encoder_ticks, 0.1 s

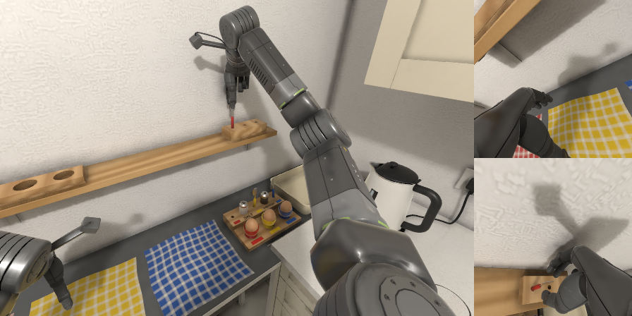R joints 102 58 -56 66 47 -105 35, 502 -561 418, 0 0 -100, 71 -71 0, 30, tips 15 24 124, 24 70 126, 7 70 126, -10 40 66, -21 39 59. L joints 53 3 -48 95 14 -103 50, 513 -16 135, 0 0 -100, -100 0 0, 96, tips 15 12 123, 21 -106 124, 4 -106 125, -13 -107 122, -28 -104 102. Torso joints 383. Base. Head -49 30. Camera 53 -71 598, 57 -65 -50, -75 -66 0
3210,2710,1412,2804,2585,851,2448,30,15,24,124,24,70,126,7,70,126,-10,40,66,-21,39,59,2648,2083,1502,3129,2207,875,2615,96,15,12,123,21,-106,124,4,-106,125,-13,-107,122,-28,-104,102,383,0,0,2048,1493,2387

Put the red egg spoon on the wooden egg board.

3178,2730,1419,2834,2598,864,2465,31,15,24,124,24,70,126,7,70,126,-10,40,66,-21,39,59,2648,2083,1502,3129,2207,875,2615,96,15,12,123,21,-106,124,4,-106,125,-13,-107,122,-28,-104,102,383,0,0,2048,1494,2387
